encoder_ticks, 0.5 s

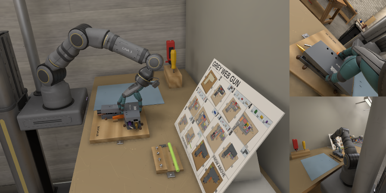R joints 30 43 9 72 -21 100 163, 408 -223 59, -1 -4 -100, -100 0 1, 59, tips 13 6 105, 17 77 107, 4 77 105. Torso joints 526. Base. Camera 398 -1133 535, 7 90 -42, 99 -10 -6
2387,2536,2152,2868,1808,3189,3897,59,13,6,105,17,77,107,4,77,105,526,0,0,2048

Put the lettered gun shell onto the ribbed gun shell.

2372,2528,2149,2895,1787,3166,3903,43,14,31,102,17,67,108,4,63,103,526,0,0,2048
